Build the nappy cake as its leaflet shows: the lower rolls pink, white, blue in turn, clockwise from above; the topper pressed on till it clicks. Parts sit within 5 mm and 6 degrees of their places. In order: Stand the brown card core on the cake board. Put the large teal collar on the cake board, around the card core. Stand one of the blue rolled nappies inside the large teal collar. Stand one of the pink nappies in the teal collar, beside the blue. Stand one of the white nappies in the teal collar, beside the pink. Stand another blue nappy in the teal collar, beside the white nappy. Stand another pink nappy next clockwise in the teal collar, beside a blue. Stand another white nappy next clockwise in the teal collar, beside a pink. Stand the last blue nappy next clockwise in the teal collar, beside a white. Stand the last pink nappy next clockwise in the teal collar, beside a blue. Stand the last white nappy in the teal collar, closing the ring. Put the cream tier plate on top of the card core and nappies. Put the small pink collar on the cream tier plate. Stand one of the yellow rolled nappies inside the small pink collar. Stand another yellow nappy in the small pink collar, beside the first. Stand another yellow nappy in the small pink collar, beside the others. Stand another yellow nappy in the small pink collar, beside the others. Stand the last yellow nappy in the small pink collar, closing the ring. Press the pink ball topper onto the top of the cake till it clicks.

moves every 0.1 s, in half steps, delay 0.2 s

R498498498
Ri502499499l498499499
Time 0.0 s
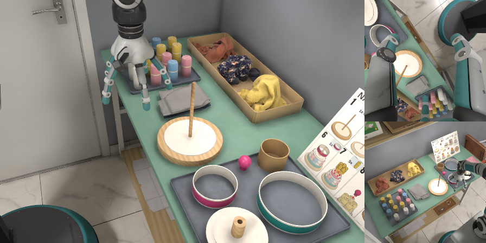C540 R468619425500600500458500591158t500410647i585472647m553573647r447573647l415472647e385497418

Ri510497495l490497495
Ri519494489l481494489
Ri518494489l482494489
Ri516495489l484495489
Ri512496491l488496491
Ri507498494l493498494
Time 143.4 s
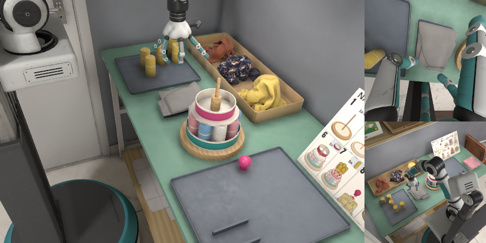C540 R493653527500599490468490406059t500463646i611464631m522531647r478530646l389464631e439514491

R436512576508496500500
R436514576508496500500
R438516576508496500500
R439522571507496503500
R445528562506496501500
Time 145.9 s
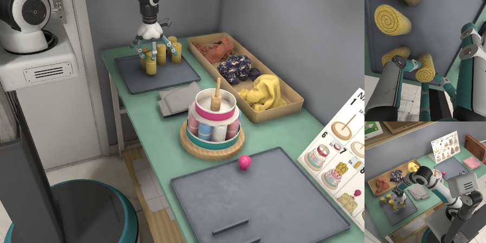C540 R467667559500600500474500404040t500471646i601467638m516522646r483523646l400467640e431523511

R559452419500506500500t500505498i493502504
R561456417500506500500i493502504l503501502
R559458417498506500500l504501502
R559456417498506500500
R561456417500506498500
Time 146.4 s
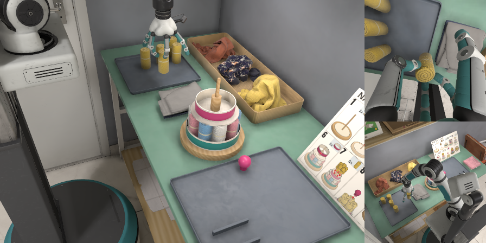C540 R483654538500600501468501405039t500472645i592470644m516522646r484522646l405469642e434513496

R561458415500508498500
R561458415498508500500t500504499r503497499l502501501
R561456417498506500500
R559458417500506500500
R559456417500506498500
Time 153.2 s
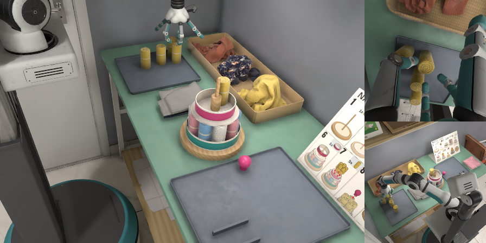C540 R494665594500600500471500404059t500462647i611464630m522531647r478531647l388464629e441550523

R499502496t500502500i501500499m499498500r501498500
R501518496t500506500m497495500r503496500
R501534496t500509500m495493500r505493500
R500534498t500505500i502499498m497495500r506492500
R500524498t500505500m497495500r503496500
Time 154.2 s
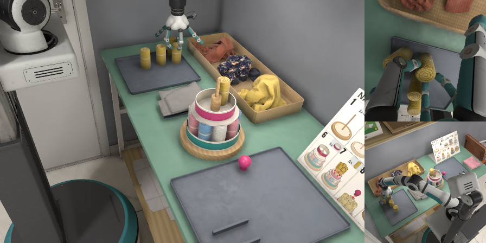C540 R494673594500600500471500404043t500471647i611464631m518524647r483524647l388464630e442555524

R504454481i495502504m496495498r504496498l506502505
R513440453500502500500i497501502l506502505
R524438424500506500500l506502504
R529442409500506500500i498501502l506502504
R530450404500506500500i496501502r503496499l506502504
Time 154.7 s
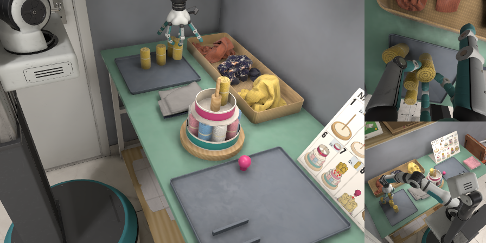C540 R496664587500600500470500405040t500473646i601467639m517523646r484523646l397467638e442547521

R532454402500506500500i496501503l507502504
R531454400500506500500
R529454400498506500500i497501502
R531454400498506500500i501500499l504501502
R531454400498506500500
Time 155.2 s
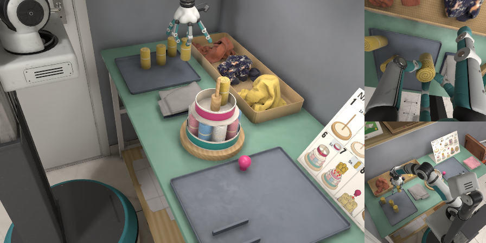C540 R505651561500600501464501407038t500473646i597468642m516522646r484522646l406469643e444529506

R531454400500508500500i501500499l503501502
R532454402500508500500i498501501l503501501
R531454400498506500500
R531454400498506500500i496501502l501501500
R529454400498506500500
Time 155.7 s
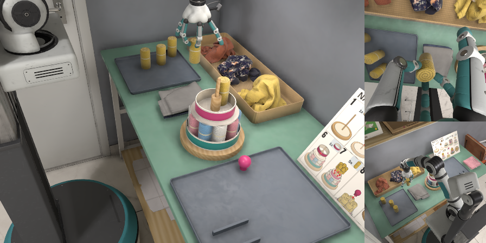C540 R513639534500600501459501409038t500474646i596469642m516522646r484522646l411471645e443517491

R532454402500506500500
R532454402500506500500i497501501
R531454400498506500500
R531454400498506500500i497501501
R529456400500506500500
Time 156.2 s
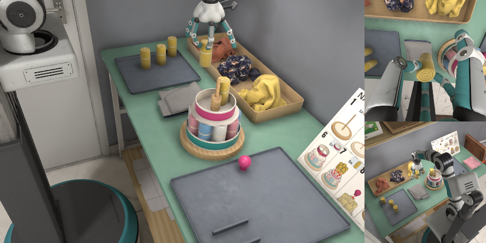C540 R522627508500600501453501412037t500474646i592470644m516522646r484522646l411471645e442510477

R530456402500506500500
R532454402498508500500
R531454400498508500500
R529454400500506500500
R530460402500506500500
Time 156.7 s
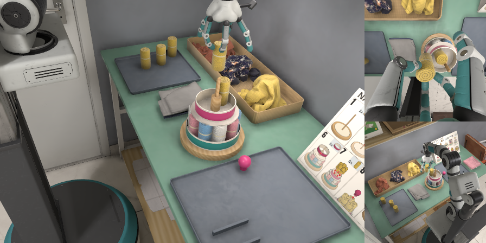C540 R531615481500600500448500415037t500474646i590471645m516522646r484522646l411471645e441507466

R528480413498506500500
R522504428498504500500
R512524459
R501534485
R498524498
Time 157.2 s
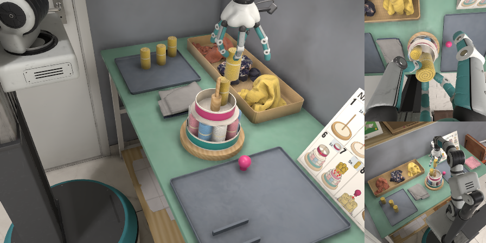C540 R538610458499600501444500417037t500474645i590471645m516522646r484522646l411471645e443508457

R496508501
hold
hold
R498520498
R498544498
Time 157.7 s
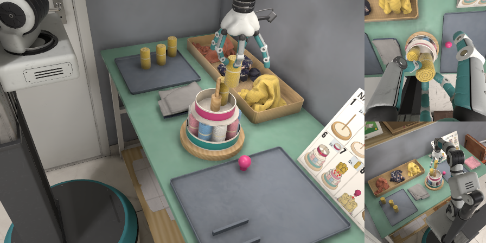C540 R538614458500600500444500417037t500474645i590471645m516522646r484522646l411471645e445510457

R498564498
R498570500500502500500
R496570501
R498564500500500500500
R498554500
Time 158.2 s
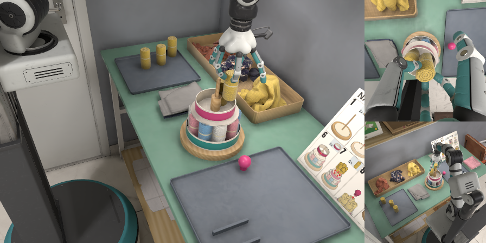C540 R538629458499600500443499418037t500474645i590471645m516522646r484522646l411471645e450513457

R498542500
R498522498t500504499m496497498r504497498
R498504498
hold
hold
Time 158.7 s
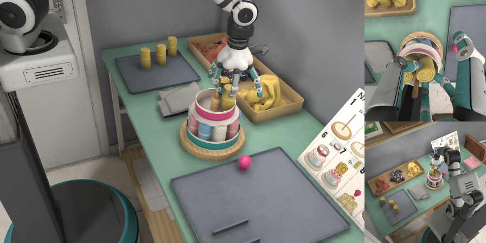C540 R538641458499600500444499417037t500474646i590471645m516522646r485522646l411471645e455519457

R498498500t500503499m497498499r502498499
R498500500t500501500m499499500r501499500
Rt500499500m500501500r500501500
Rr500501500
Rt500499500m501501500r499501500
Rt500499500r499501500
Rt500497500m502503500r498503500
R498494498t500492500i508498496m504506500r496506500l492497496
R498474498t500491500i515495491m506507500r495507500l485495491
R502448500i516495490m504505500l484495491
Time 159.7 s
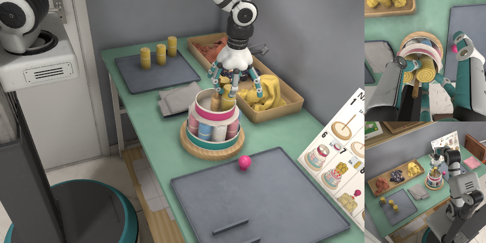C540 R538641458499600500444499417042t500472646i590471645m517524646r483524646l411471645e455519457

R520426500t500496500i514495490l486495490
R540424504i510497493l490497492
R544456528500496500500i507498494
R529496553500494500500l496499497
R490518573500492500500i502499498
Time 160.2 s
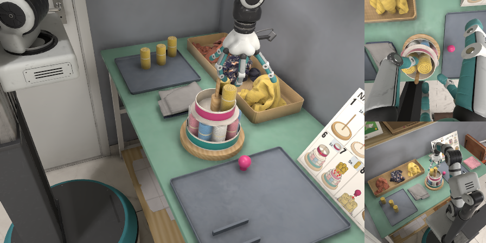C540 R542627459499600500444500417059t500462646i609465633m522531646r478531646l393465635e453516457

R451522583500492500500i502499498l496499497
R432522587500490498500l496499496
R429522585500490498500i502499498
R429522585500492500500
R431522583502492502500l497498497
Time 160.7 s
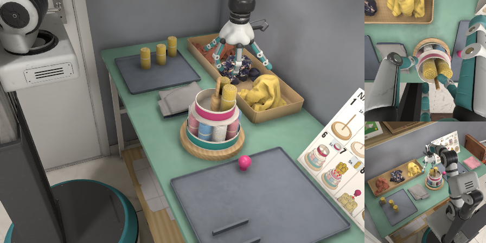C540 R538630478499600499450499413059t500462646i611464630m522531646r478531646l389464631e451515465

R431524583502490500500l498499497
R431522583502490500500l497499497
R429522583500490500500l499500499
R431522583500492502500
R431522583502492502500
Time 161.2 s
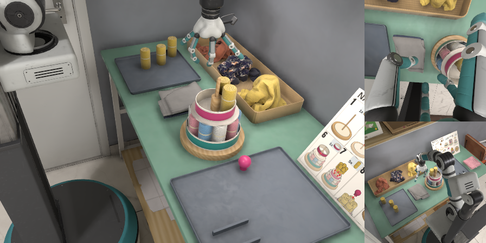C540 R519637501500600500458500409059t500462646i613463629m522531646r478531646l388464630e444511475

R431524583502490500500
R431522583502490500500
R431522583502490500500
R430522581500490500500
R431522583500492500500
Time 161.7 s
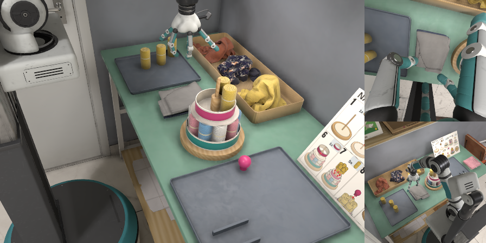C540 R501644525500600500466500406059t500462646i613463629m522531646r478531646l387464629e438511486

R433522583502492502500
R432522581502490502500
R430522581502490500500
R431524583502492500500
R431522583502492500500
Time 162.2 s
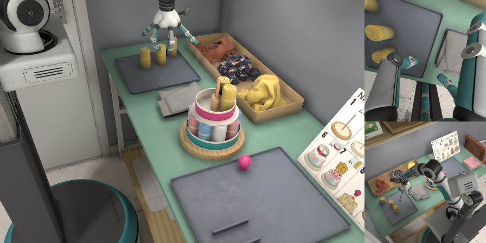C540 R482650548500600499474499403059t500462646i613463629m522531646r478531646l387464629e433514498

R432524581500490502500
R436530576500490502500
R442538569502492500500
R459540549
R477534527502498500500
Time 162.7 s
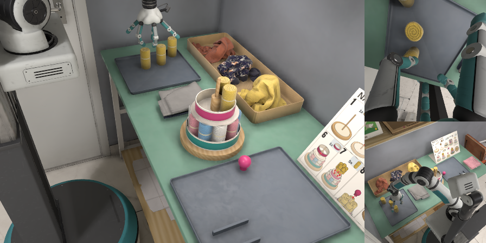C540 R464658571500600499483499402059t500462646i613463629m522531646r478531646l387464629e427521512

R489520508502498502500
hold
hold
hold
hold
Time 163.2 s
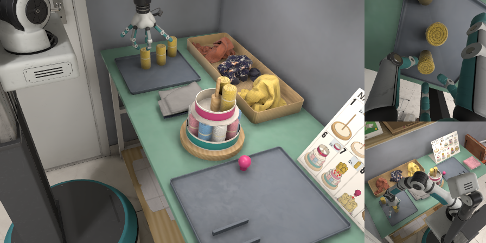C540 R458666579500600500485500401059t500462646i613463629m522531646r478531646l387464629e425527519

hold
hold
R502496498
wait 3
R499518496t500503500m498498500r501498500
R501538496t500506500m496495500r503495500
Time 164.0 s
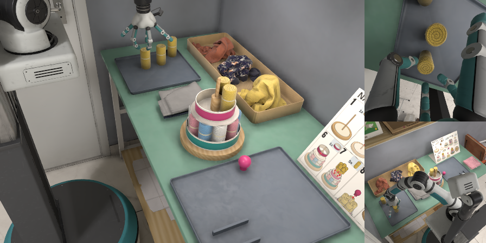C540 R458665579500600500485500401059t500462646i613463629m522531646r478531646l387464629e425527518

R502538498t500509500m495492500r505492500
R502524498t500503500m500499500r501499500
R499510496t500504499i498501502m498497499r502497499l502500502
Rt500506498i495502505m496495498r504495498l506502505
Ri493503506
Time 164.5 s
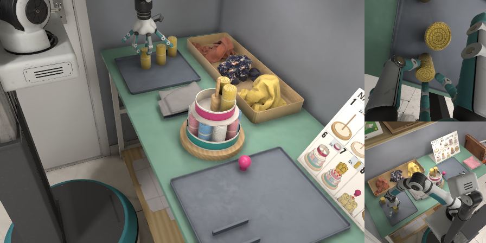C540 R459673579500600500485500401046t500470646i613463629m518525646r482525646l387464629e427531521

R500494498t500498501i501500499m501501501r499501501l498499498
R501476494t500501500i503499497m500501500r500499500l496499497
R503456485500498500500t500505498i499500501m498498499r502497499l501500501
R515442462500492500500i494502505m497496498r503496498l506502505
R528436437500488500500i494502505r503496498
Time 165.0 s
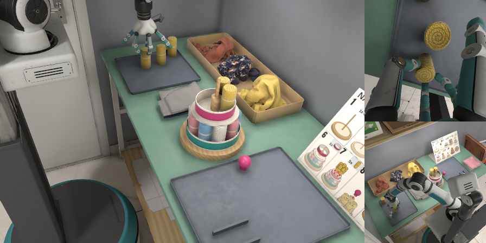C540 R459671578500600500485500401045t500470646i610464632m518524646r482525646l389464631e427530520

R537438421500484500500i494502505r503496498l506502505
R538444415500484500500i494502505l506502505
R540448415498484500500i494502504l506502504
R540448415498484500500i496501503
R540448413500482500500
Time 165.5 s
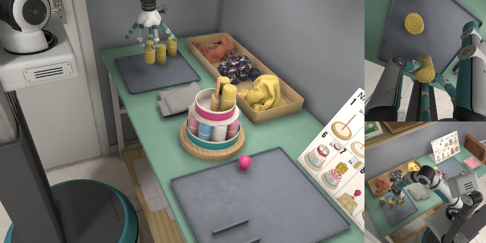C540 R466656562500600501496501400041t500472645i604466637m517523645r483524646l396466637e427516507

R540448413500482498500i497501502l505502503
R540448413498484498500t500504499i499500500l506502504
R540448415498484500500l506502504
R540448415498484500500i499500500m497497499
R540448413498484500500i496501502l501500500
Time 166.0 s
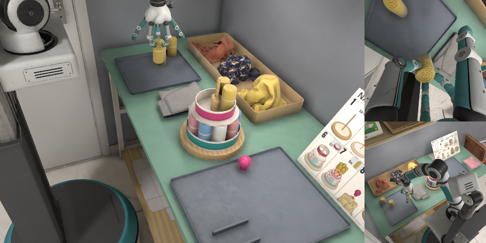C540 R477642539500600500513500401040t500473645i598468641m517523645r483523645l404469642e426506490

R540448413500482500500i494502503
R540448413500482500500i495502503
R540448413498484498500t500504499i495502502r503497499l502501501
R540450413498484498500i496502502l503501501
R540450415498484500500m498497499
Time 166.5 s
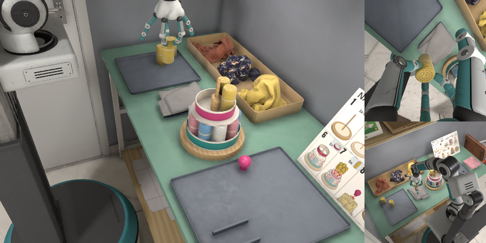C540 R489628516500600501529501404039t500473646i593469643m516523646r483523645l407470643e422499475

R542448414500484500500t500505498m497496499r503496499l503501501
R542448412500484500500
R540450413498484500500
R544454414498484500500
R548458413498486498500
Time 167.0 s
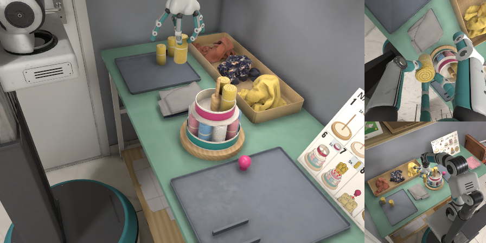C540 R500615493500600501543501410038t500474646i590471645m516522646r484523646l411471645e419496465

R552466412498490498500
R556476413500492500500
R563488414
R565500418
R561518425
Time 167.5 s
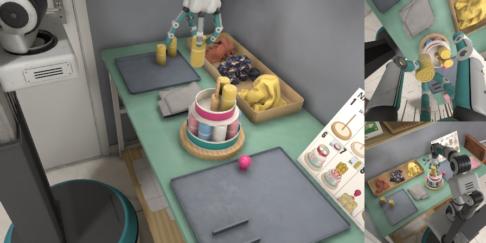C540 R514605469500600501553501415038t500474646i589471645m516522646r484522646l411471645e423497459

R552534435498500498500
R534542457
R514540479
R501522496
R498506500
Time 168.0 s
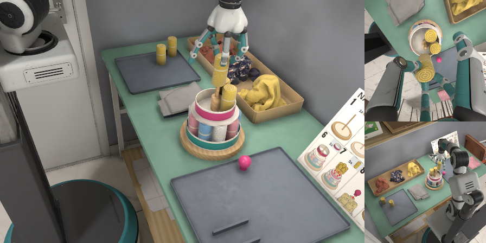C540 R529611451500600500554501416038t500474646i589471645m516522646r484522646l411471645e437504454

hold
hold
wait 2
R496498501
hold
Rm497496498
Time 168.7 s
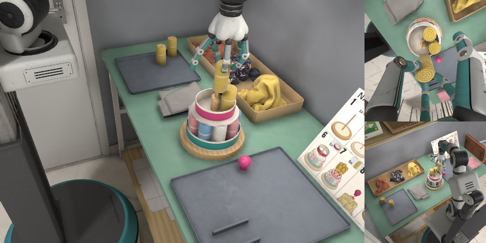C540 R529614450500600500554500416038t500474646i589471645m516522646r484522646l411471645e438505454

hold
hold
R498520500502500498500
R498544500503500493500
R498562498
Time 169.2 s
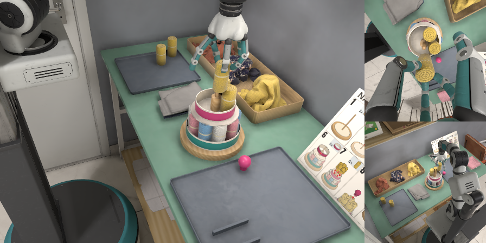C540 R529615451501600500554500416037t500474646i589471645m516522646r484522646l411471645e438505454

R498570498
R498572498
R498566498
R498554498
R498540500
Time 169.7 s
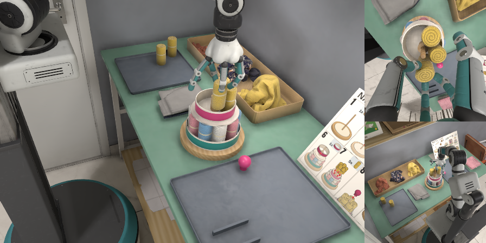C540 R529633451503600501554499416037t500474646i589471645m516522646r484522646l411471645e445509454

R498520500
R498506500
R498498498
hold
hold
hold
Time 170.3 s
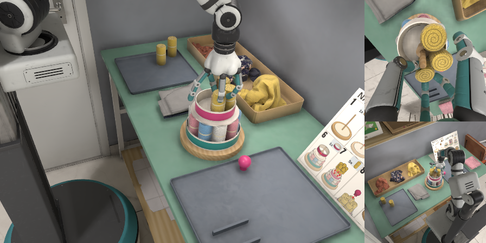C540 R529641451503600501554499416037t500474646i589471645m516522646r484522646l411471645e449513454

R498500500t500502499m498498499r501498499
Rt500500501m500499500r500499500
Rt500499500m500501500r500501500
Rm501501500r500501500
Rt500499499m501501500r499502500
Rt500499500m501501500
Rt500494500i502499499m503504500r497504500l498499499
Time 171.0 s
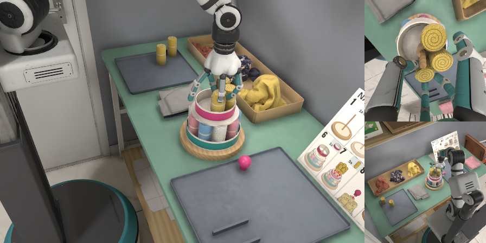C540 R529641451503600501554499416041t500472646i589471645m517523646r483524646l411471645e449513454

R498494498t500491500i512496493m505507500r495507500l489496494
R496474501t500492500i516495491l484495491
R487454505i515495490
R455454519i512496491l488496491
R423468536i505498495l491497492
R408484549i508497493l492498493
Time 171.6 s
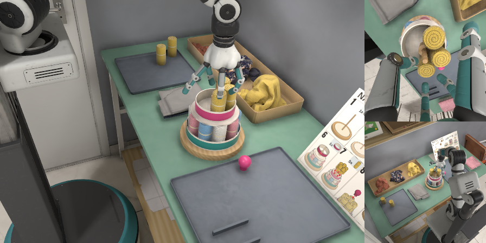C540 R527635452503600501554499416058t500463646i606466636m522530646r478530646l396466637e446510454

R408496559500504500500
R421506573500508502500l497499498
R436512586500512502500
R454518595500514502500
R465520601502516502500i501500499
